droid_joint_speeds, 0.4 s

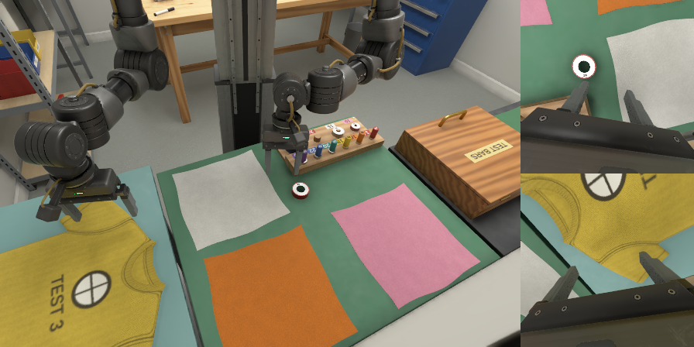R joints 2 0 18 100 -4 -102 -13, 409 -356 879, 0 0 -100, 0 -100 0, 110. L joints 5 15 -53 107 -43 -87 91, 305 62 858, 26 -3 -97, -12 -99 0, 64. Torso joints 945. Base. Camera 772 -69 1406, -64 10 -76, 12 99 2

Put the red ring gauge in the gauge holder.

[0.00, 0.00, 0.00, -0.01, 0.00, 0.00, 0.00, 0.00, 0.03, 0.17, 0.20, -0.09, -0.10, 0.27, -0.06, 0.42, 0.001, 0.000, 0.000, 0.000]
